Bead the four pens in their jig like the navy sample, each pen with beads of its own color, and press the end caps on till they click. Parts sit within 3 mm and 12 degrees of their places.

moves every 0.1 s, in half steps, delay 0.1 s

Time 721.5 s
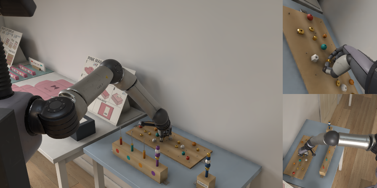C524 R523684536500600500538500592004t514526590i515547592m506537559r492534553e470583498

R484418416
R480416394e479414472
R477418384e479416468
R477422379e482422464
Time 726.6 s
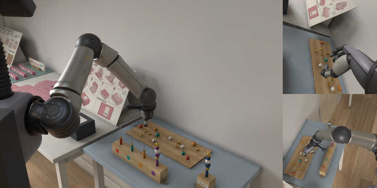C524 R502662534500600500506500600018t514518590i514561592m506537562r492534555e454568498

R493582618502486499500
R500576597502490499500
R504564574
R507544546
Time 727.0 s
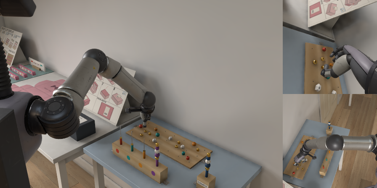C524 R501675553500600499498501600018t514518590i514561592m506537562r492534555e458583503

R506528526
hold
R502504504
hold
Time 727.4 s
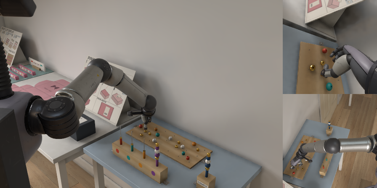C524 R502680558500600500498500600018t514518590i514561592m506537562r492534555e459588504

hold
hold
R499498498
hold
R501498497
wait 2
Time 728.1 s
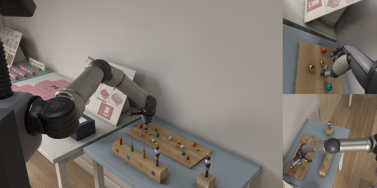C524 R503681558500600500498500600018t514518590i514561592m506537562r492534555e459588504

hold
hold
R498526496t501505500i501494499
R498550496
R498552496t500504500i501495500
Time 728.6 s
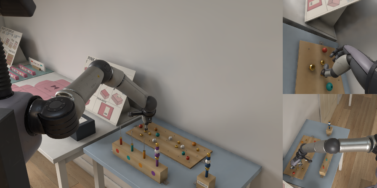C524 R503684557500600500498500600013t515521590i514556591m506537562r492534555e460591504

R499534498t500502500i501495500
Rt500502500i501495500
Rt500502500i500495500
Rt500503500i500495500
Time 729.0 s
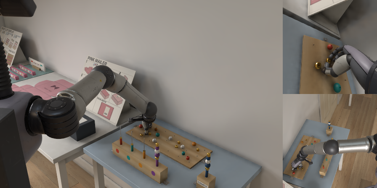C524 R503688557500600500498500600007t515524591i515551591m506537562r492534555e461594504

Rt500504500i500495500
Rt500500499i500499499m499500499r500500499
Rm500500498r500500498
Rm500500498
